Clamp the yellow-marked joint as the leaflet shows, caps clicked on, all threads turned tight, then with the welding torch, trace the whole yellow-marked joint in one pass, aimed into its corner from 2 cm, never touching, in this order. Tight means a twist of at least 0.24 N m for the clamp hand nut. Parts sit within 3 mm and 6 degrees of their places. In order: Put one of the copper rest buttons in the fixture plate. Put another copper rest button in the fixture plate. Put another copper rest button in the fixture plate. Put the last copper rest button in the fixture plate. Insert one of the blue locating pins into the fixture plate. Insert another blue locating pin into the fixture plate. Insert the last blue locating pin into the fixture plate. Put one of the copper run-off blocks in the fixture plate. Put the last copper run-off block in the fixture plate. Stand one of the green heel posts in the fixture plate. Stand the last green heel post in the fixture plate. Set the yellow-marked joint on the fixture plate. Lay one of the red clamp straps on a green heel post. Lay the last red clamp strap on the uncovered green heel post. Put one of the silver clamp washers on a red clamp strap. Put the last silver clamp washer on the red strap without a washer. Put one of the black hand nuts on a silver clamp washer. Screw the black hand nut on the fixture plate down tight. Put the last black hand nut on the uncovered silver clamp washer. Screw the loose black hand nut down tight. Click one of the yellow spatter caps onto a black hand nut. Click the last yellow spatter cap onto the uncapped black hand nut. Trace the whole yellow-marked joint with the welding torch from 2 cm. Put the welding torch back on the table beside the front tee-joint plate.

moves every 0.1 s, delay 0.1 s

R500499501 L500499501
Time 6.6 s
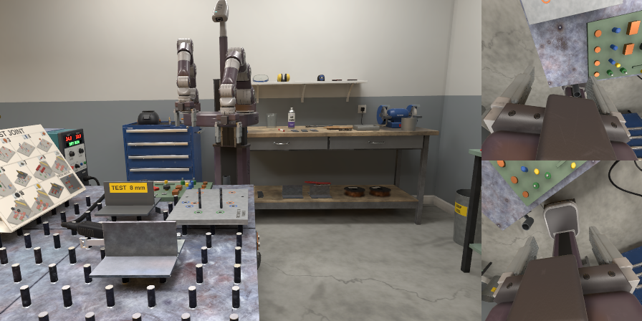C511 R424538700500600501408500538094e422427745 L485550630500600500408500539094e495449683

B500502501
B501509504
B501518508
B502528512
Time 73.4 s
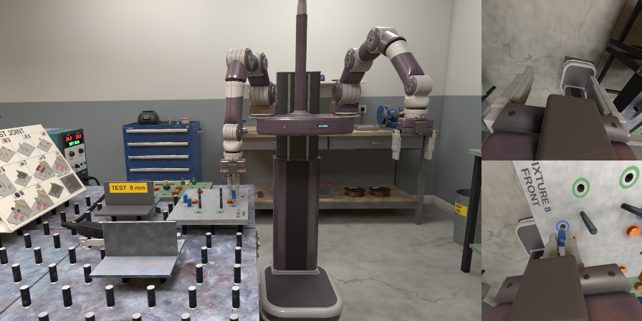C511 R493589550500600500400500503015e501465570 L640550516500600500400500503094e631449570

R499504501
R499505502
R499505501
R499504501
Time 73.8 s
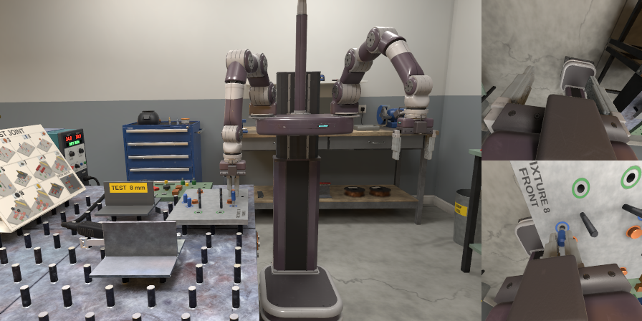C511 R492591551500600501400500503015e500467570 L640550516500600500400500503094e631449570

R500504501
R500504501
R500504501
R500504501
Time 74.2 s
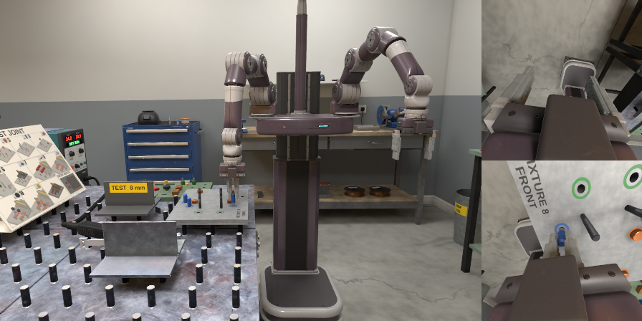C511 R492593551500600500400500503015e500469569 L640550516500600500400500503094e631449570

R500504501
R500504501
R500504501
R501505501
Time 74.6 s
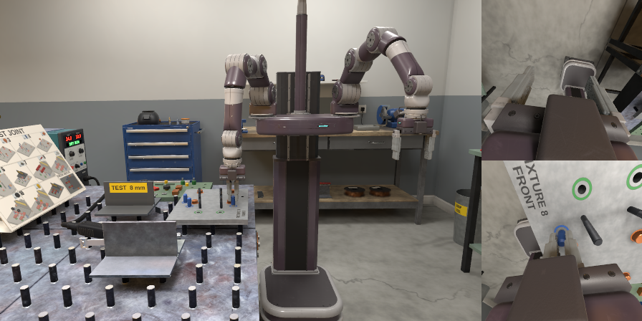C511 R492595551500600500400500503015e499471568 L640550516500600500400500503094e631449570

hold
R500501501
hold
hold
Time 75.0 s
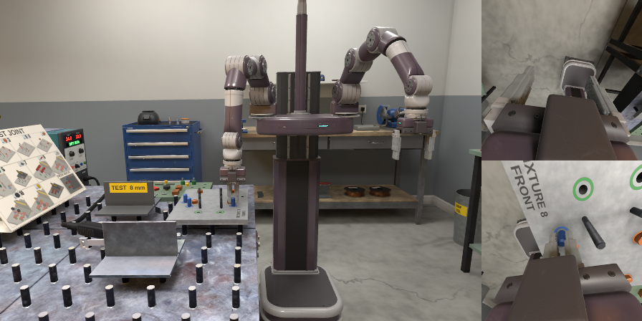C511 R492597551500600500400500503015e499472568 L640550516500600500400500503094e631449570

R500499501
hold
hold
hold
R500499501500500500513
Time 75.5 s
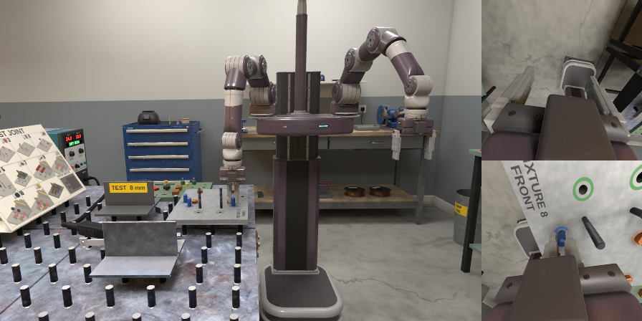C511 R492597551500600500400500503015e499472568 L640550516500600500400500503094e631449570

hold
hold
hold
R500496501
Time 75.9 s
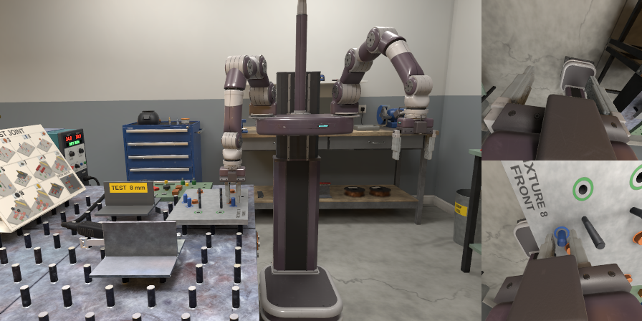C511 R492597551500600500400500503028e499472568 L640550516500600500400500503094e631449570

R500488501
R499481502
R496479507
R490483515500500500503
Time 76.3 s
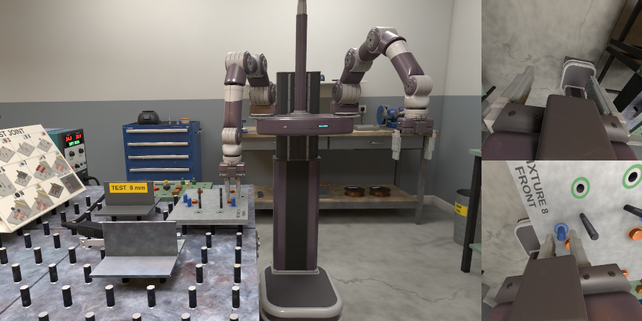C511 R492592551500600500400500503028e499468569 L640550516500600500400500503094e631449570

R483492524
R477500532500500500503
R472504540
R468504544500499501503
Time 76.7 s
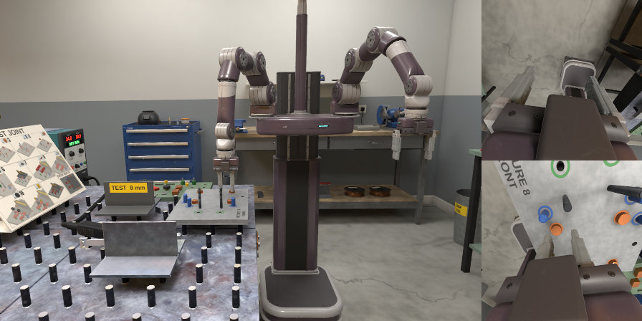C511 R484589561500600500400500503034e494464575 L640550516500600500400500503094e631449570

R466504547
R466504548500500500503
R466504547
R466504546500500500503
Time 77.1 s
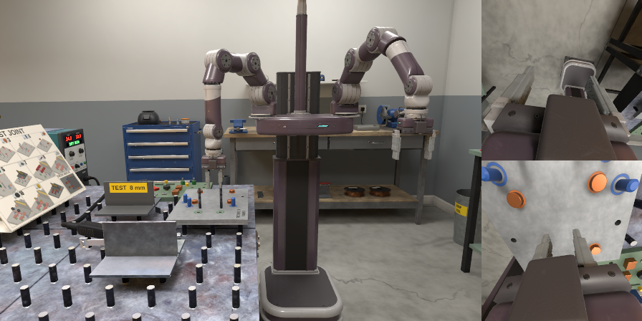C511 R471591581500600500400500502040e479464585 L640550516500600500400500503094e631449570

R465504545
R464504545
R464504546
R464504546
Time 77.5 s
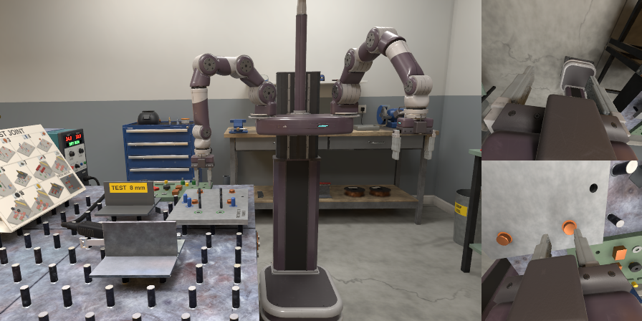C511 R458594599500600499400500502043e465466601 L640550516500600500400500503094e631449570

R464505546
R465505543501499501500
R471505535
R476503529
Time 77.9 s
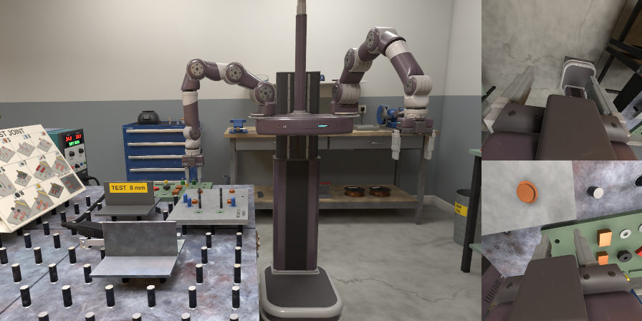C511 R445596617500600499400500501043e453469618 L640550516500600500400500503094e631449570

R478502526501500500500
R475503532
R469505540
R466506544
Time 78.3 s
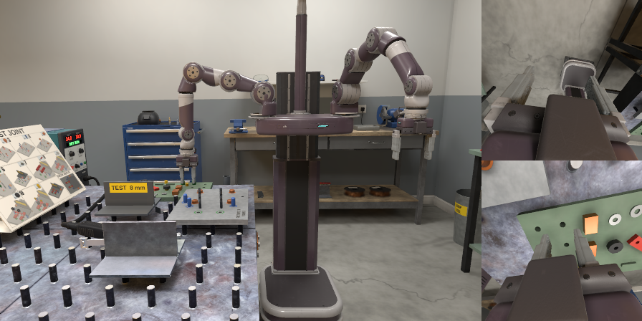C511 R436599629500600501400500501043e449472628 L640550516500600500400500503094e631449570

R467506543
R476505536
R483503526
R491501515
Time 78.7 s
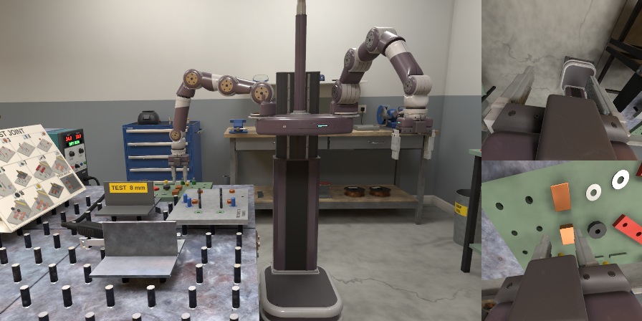C511 R424601645501600499400501501043e448478641 L640550517500600500400500503094e631449570

R496500506
hold
hold
R501506501
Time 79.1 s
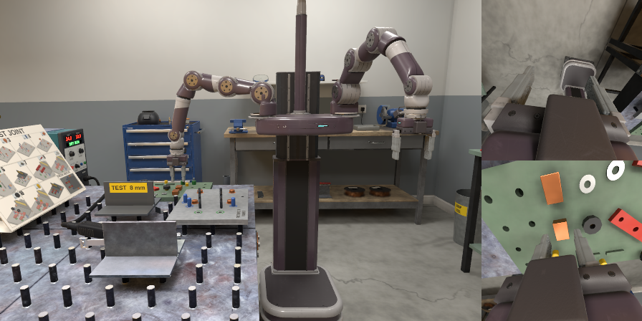C511 R422602647500600500400500501043e447479644 L640550516500600500400500503094e631449570

R501513501501500501500
R501517500
R501516500
R501514500
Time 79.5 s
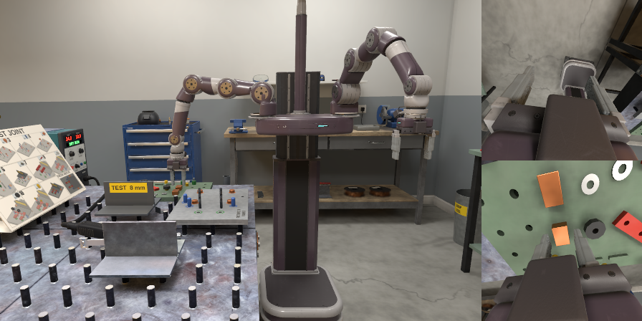C511 R422607647500600501400500501043e447483644 L640550516500600500400500503094e631449570

R501512501
R501507500
hold
hold
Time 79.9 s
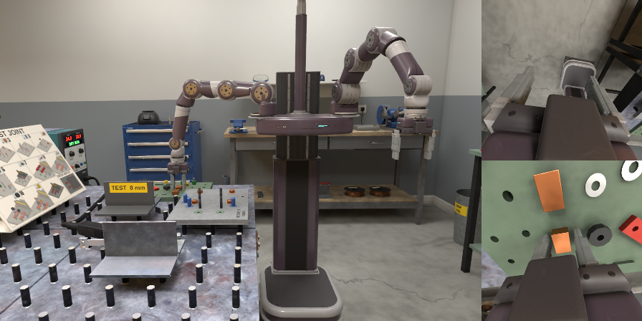C511 R422612647500600501400500501043e446489644 L640550516500600500400500503094e631449570

R501499501500500500473
hold
hold
hold
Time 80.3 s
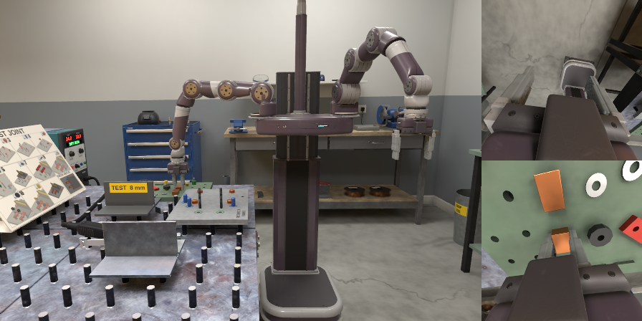C511 R422612647500600501400500501028e446489644 L640550516500600500400500503094e631449570

R501497500
R501491500
R501483500
R501478498
R503477493
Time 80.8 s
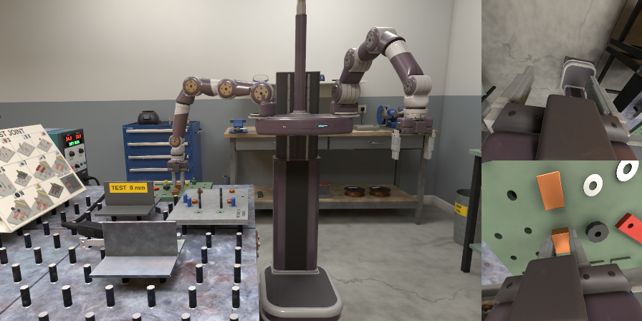C511 R422608647499600501400499501028e446486643 L640550516500600500400500503094e631449570

R506478483
R510481472
R513483460
R515483452
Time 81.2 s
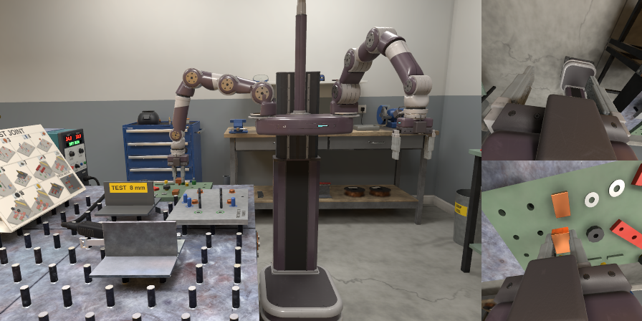C511 R425600639499600501400499501028e447477638 L640550517500600500400500503094e631449570

R517484449
R518486448499501500500
R518488448
R518490448
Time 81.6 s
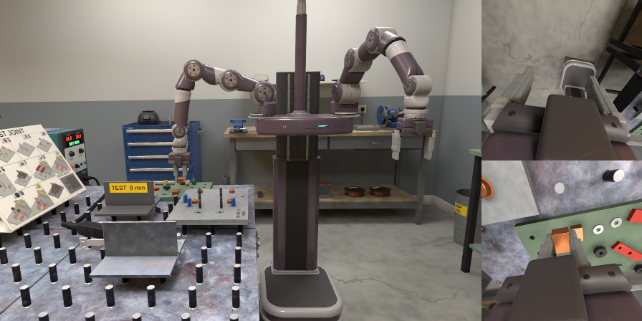C511 R431594617499600501400499502028e450470622 L640550516501600500400501503094e631449570

R518492447
R518494447
R518495449
R517496453499500499500
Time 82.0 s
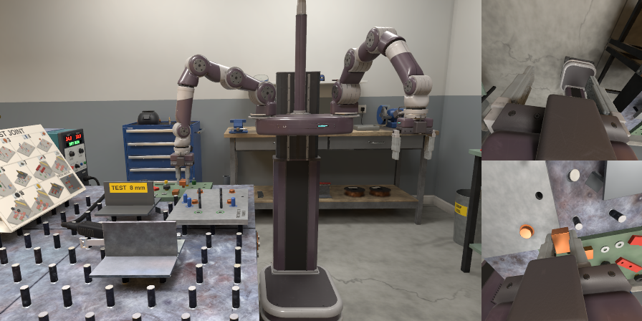C511 R438591596499600502400499502028e456467605 L640550516501600500400501503094e631449570

R513497463
R509498475
R505498488
R502498496
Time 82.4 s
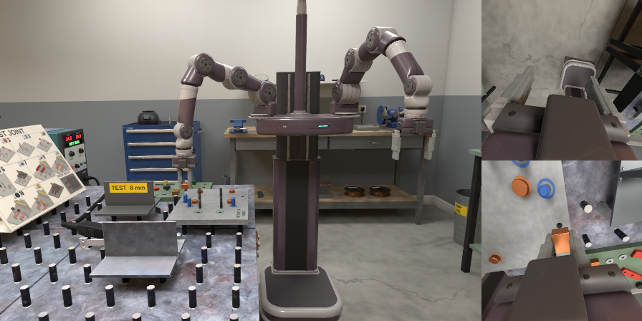C511 R442591582500600501400500502028e461467594 L640550516500600500400500503094e631449570

hold
hold
R501499501
R501501500
R502503500
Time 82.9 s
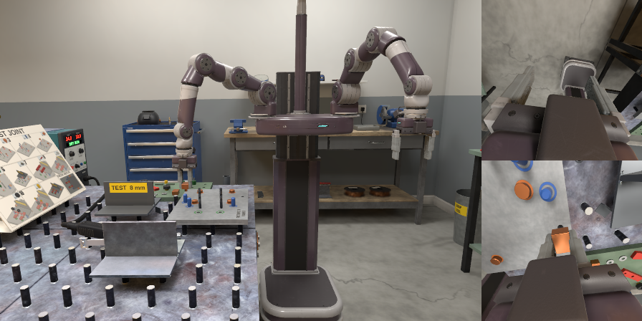C511 R442591581500600501400500502028e462467593 L640550516500600500400500503094e631449570

R502503501499500500500
R501503501
R501503501
R502504500
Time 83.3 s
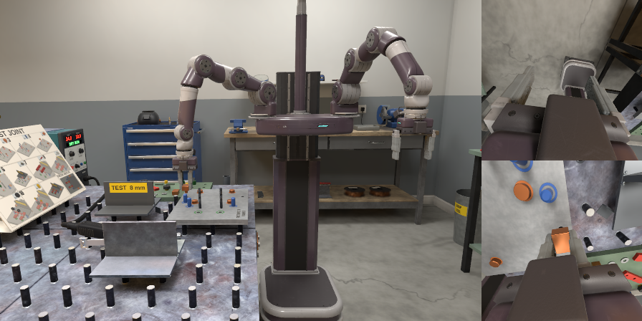C511 R443593581500600500400500502028e461468593 L640550516500600500400500503094e631449570

R502504500
R502504501
R501503501499500501500
R501503501
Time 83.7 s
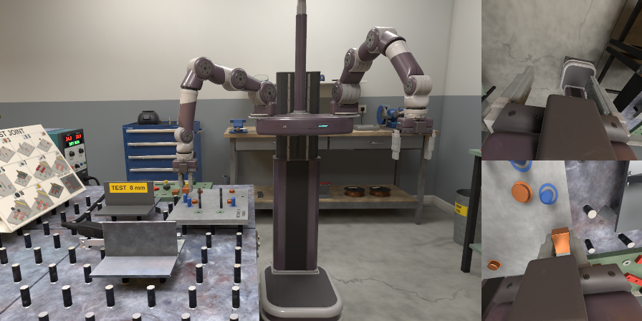C511 R443595581500600500400500502028e461471592 L640550516500600500400500503094e631449570

R501504501
R501504501500500500500
R501504501
R501504501
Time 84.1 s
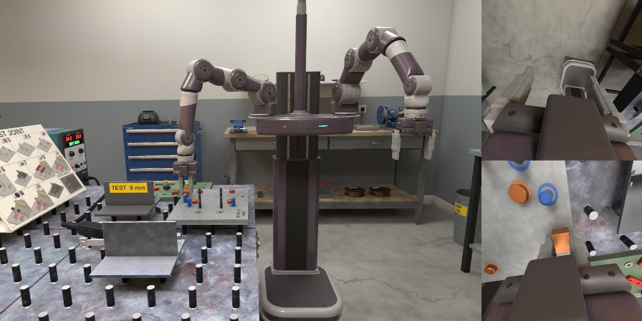C511 R443597581499600500400499502028e460473592 L640550516500600500400500503094e631449570

R501503501
R501503501
hold
hold
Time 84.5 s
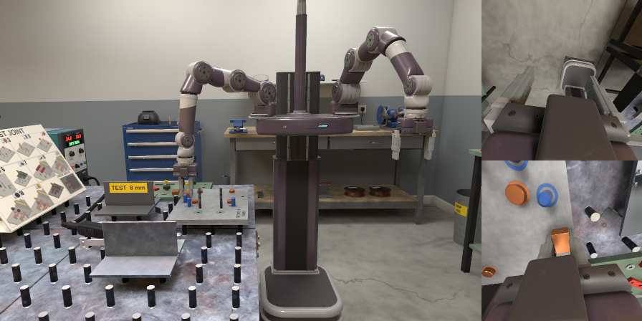C511 R443600581499600500400499502028e460475592 L640550516500600500400500503094e631449570

hold
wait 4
R501498502500500500512
hold
hold
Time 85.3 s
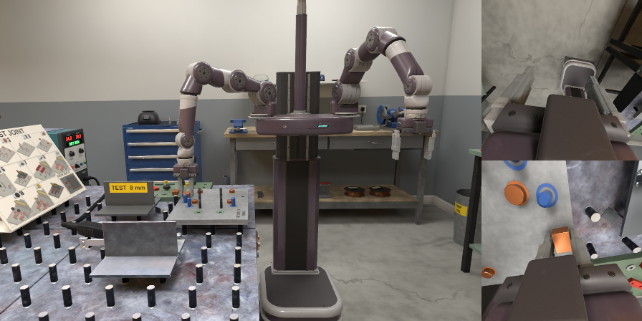C511 R443600581499600500400499502040e460475592 L640550516500600500400500503094e631449570

R501499501
R501494500
R501485500
R499479505
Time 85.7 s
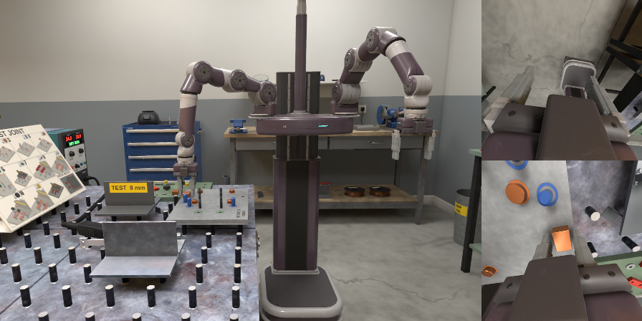C511 R443598581499600500400499502040e460474592 L640550516500600500400500503094e631449570

R496479512
R491485522500500500504
R486493533
R482501543
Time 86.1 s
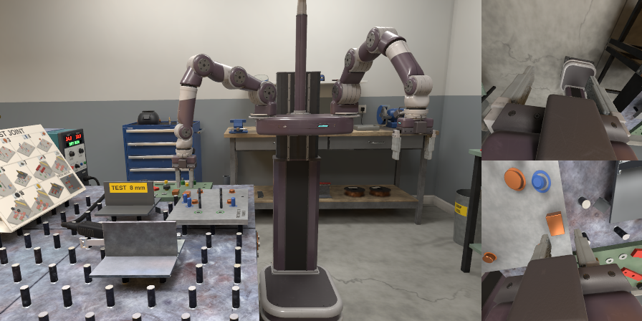C511 R441591587499600499400499502044e460467596 L640550516500600500400500503094e631449570

R479507549
R478510553
R478512553501499500500
R478513552
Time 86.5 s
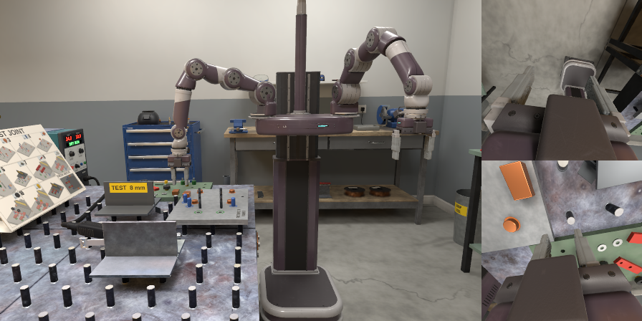C511 R432595607500600499400500502044e453470611 L640550516500600500400500503094e631449570

R479514550
R482513543
R487511532
R492506520
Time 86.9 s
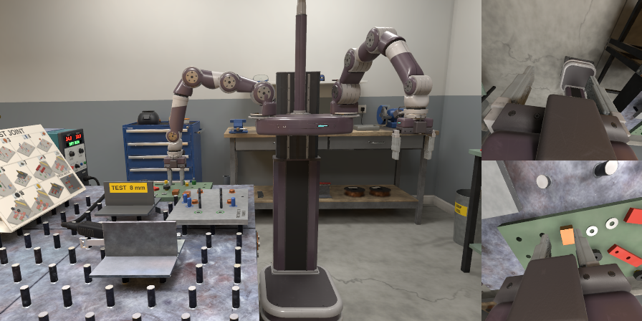C511 R423600625500600499400500501044e448476626 L640550516500600500400500503094e631449570

R497502509
hold
hold
hold
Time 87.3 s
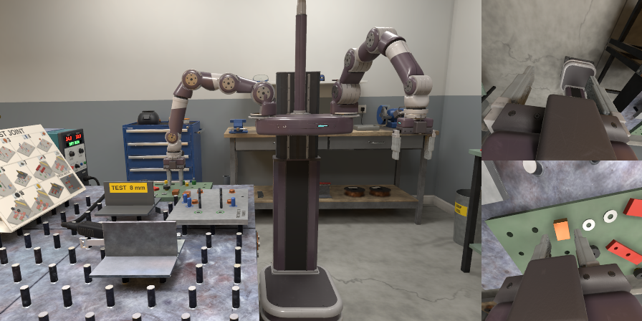C511 R422602629500600499400500501044e447479630 L640550516500600500400500503094e631449570

hold
R500506501
R500512501
R501516501
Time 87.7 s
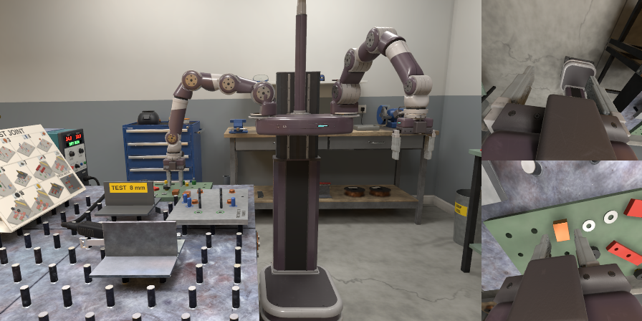C511 R422603629500600500400500501044e447480630 L640550516500600500400500503094e631449570

R501516501
R501515501
R501512501
hold
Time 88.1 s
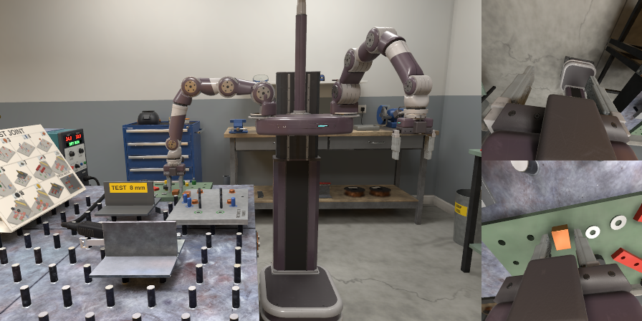C511 R422610629500600500400500501044e446486630 L640550516500600500400500503094e631449570

R501501500
hold
R501499501500500500472
R500499501
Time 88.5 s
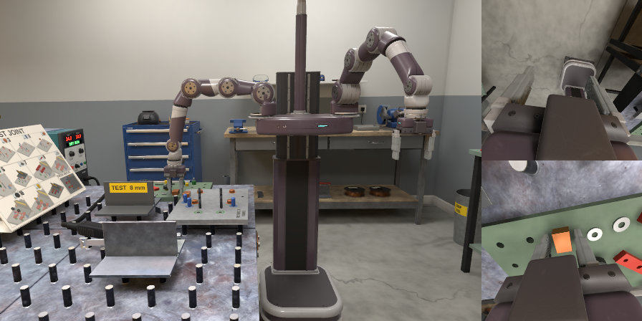C511 R422612629500600500400500501043e446488630 L640550516500600500400500503094e631449570

hold
hold
R501498501
R501491501
R501483500
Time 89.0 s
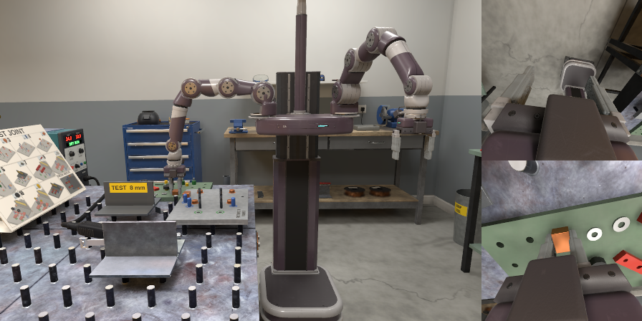C511 R422611629500600500400500501028e446488630 L640550516500600500400500503094e631449570

R504477498
R509477496
R518479490
R528481484
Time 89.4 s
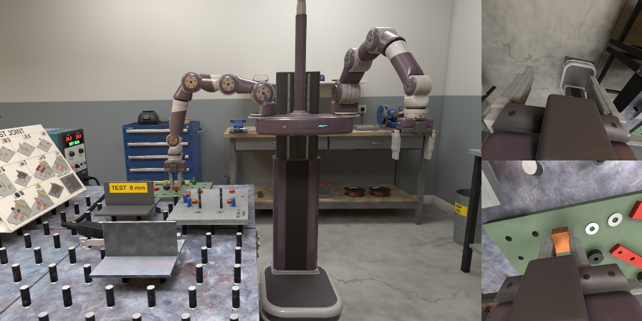C511 R423604628499600500400499501028e447480629 L640550516500600500400500503094e631449570

R537480479
R542478475
R546480473
R548483472500501499500
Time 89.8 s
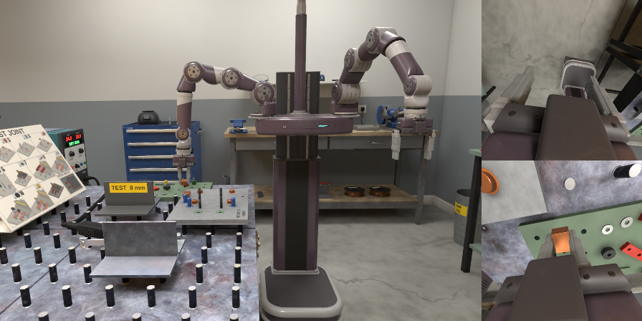C511 R437596619499600500400499501028e451470622 L640550516501600500400501503094e631449570

R548488472
R548491471
R549494470
R550495470
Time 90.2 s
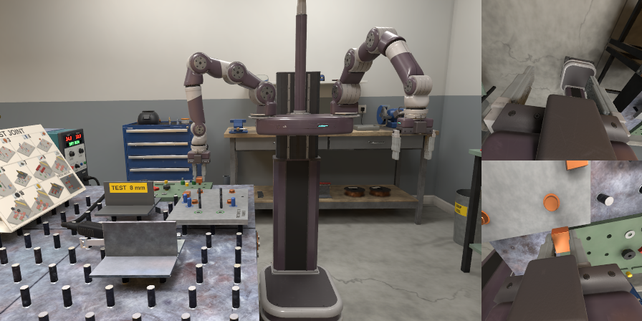C511 R456591608499600501400499502028e458463608 L640550516500600500400501503094e631449570

R550496471
R550496471
R550497471
R550498471
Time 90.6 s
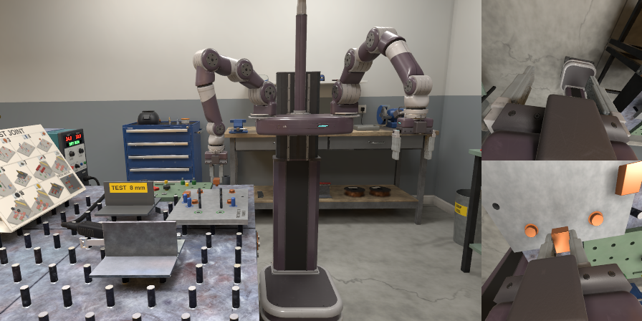C511 R476589595499600501400499502028e469463589 L640550516501600500400501503094e631449570

R548500472
R545501474
R535501480
R525501487
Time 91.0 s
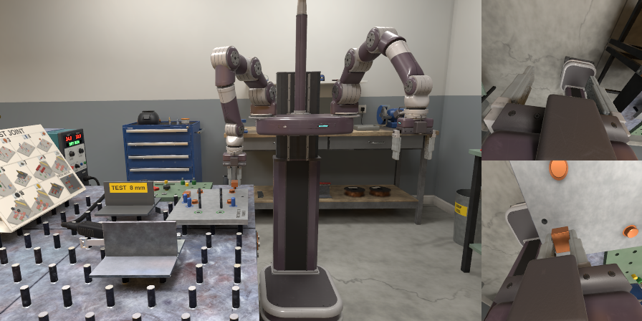C511 R495589583499600501400499502028e489463571 L640550516500600500400500503094e631449570

R513500493
R504500498499500499500
hold
hold
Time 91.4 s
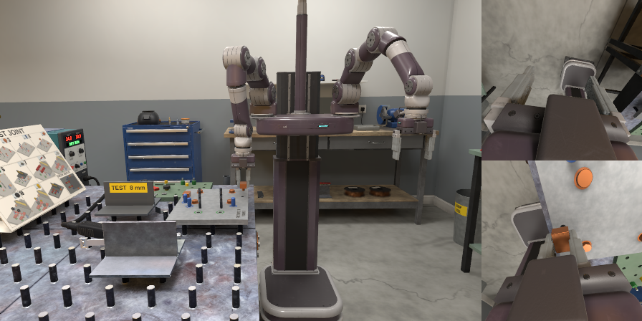C511 R502590580499600500400499502028e497464567 L640550516500600500400500503094e631449570

hold
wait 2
R500499500
hold
hold
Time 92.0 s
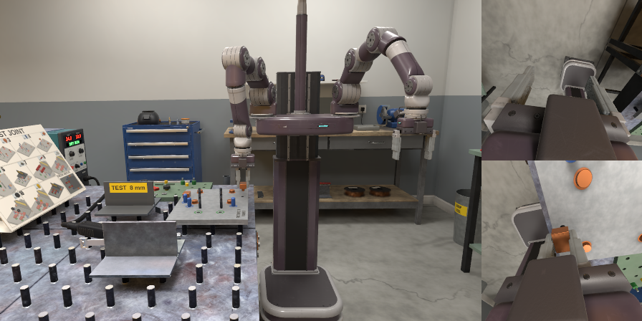C511 R502590580500600500400500502028e497464568 L640550516500600500400500503094e631449570

R500499501
hold
R500500501
R500502501
R499504502
R499505502
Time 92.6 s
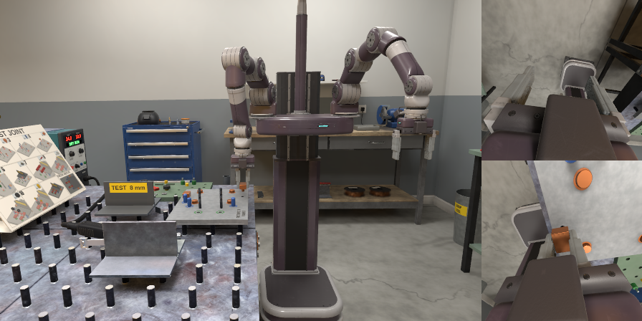C511 R502591580500600500400500502028e496465567 L640550516500600500400500503094e631449570

R499504501
R500504502
R500504502
R500505502
